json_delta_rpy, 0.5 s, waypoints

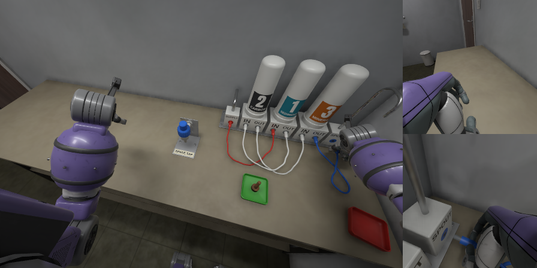R 595 -449 29, 36 15 -92, 0 -99 -16, 0, tips 18 36 106, 18 57 108, 7 45 63, -10 43 56. L 411 395 195, 45 -2 -89, 2 -100 4, 15, tips 17 -26 106, 17 -68 108, 6 -44 75, -10 -40 66. Base. Head 14 52. Camera 131 18 588, 60 15 -79, 24 -97 0

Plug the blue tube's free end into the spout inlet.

{"right": {"position": {"x": -0.5, "y": 0.4, "z": 0.1}, "rotation": {"roll": -0.3, "pitch": -0.2, "yaw": 0.1}, "thumb": {"thumb_x": 4.1, "thumb_y": 27.9, "thumb_z": -21.0}, "index": {"index_x": 7.1, "index_y": -26.6, "index_z": -22.2}, "middle": {"middle_x": 0.0, "middle_y": -0.7, "middle_z": 0.0}, "ring": {"ring_x": 0.0, "ring_y": 0.0, "ring_z": -0.1}}, "left": {"position": {"x": -0.4, "y": 0.4, "z": -0.3}, "rotation": {"roll": 0.1, "pitch": 0.0, "yaw": 0.1}, "thumb": {"thumb_x": -0.1, "thumb_y": 0.2, "thumb_z": 0.0}, "index": {"index_x": -0.1, "index_y": 0.0, "index_z": -0.1}, "middle": {"middle_x": 0.9, "middle_y": -0.2, "middle_z": -0.3}, "ring": {"ring_x": 0.0, "ring_y": 0.0, "ring_z": 0.1}}, "base": {"forward": -0.4, "left": 0.3, "turn_left": 0.1}, "head": {"pan": -0.1, "tilt": -0.2}}
